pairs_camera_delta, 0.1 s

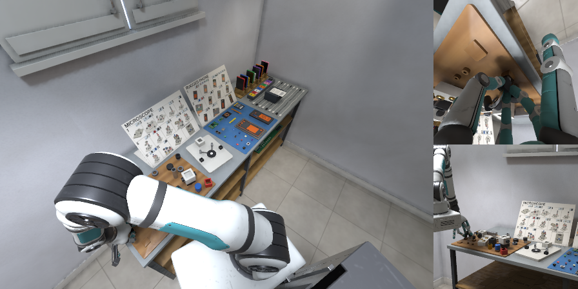R -383 381 801, 5 37 93, -77 -57 27, 14, tips 0 -16 146, 95 -31 143, 8 12 146, -7 12 146, -94 -31 143. Base. Camera 904, 0 -66 -75

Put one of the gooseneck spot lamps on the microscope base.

position x=+1 y=-3 z=-3 rotation rx=+0.0 ry=+0.1 rz=+0.0 grip=-14 thumb thumb_x=+0 thumb_y=+19 thumb_z=-12 index index_x=+0 index_y=+0 index_z=-1 middle middle_x=-9 middle_y=-15 middle_z=-10 ring ring_x=+7 ring_y=-16 ring_z=-10 little little_x=+2 little_y=+1 little_z=+1 | base forward=+0 left=+0 turn_left=+0.0
